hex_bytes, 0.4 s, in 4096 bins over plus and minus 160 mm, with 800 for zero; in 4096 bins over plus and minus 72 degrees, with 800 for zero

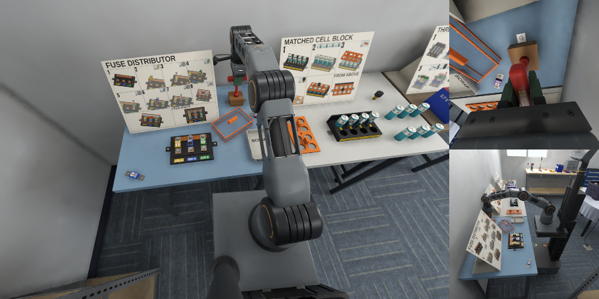R 58 521 668, 0 100 -1, -14 1 99, 20. Base. Head -4 60. Camera 649, 0 87 50, 100 0 0

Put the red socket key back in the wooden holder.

801804898800800800FC2800800800800800
